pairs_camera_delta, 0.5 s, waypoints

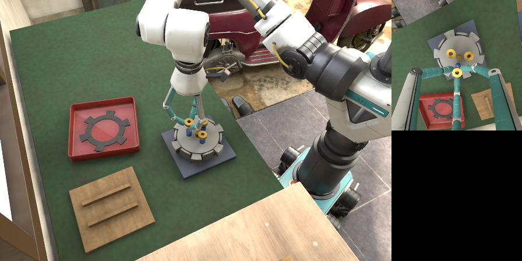R -18 -24 843, -2 58 81, -45 72 -53, 17, tips 0 -15 198, 14 8 199, -13 8 198. Camera 787, 2 -59 -81

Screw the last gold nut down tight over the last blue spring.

position x=+0 y=+8 z=+4 rotation rx=-0.4 ry=-1.2 rz=-1.6 grip=-14 thumb thumb_x=+0 thumb_y=+14 thumb_z=-5 index index_x=-22 index_y=-13 index_z=-9 middle middle_x=+21 middle_y=-13 middle_z=-9
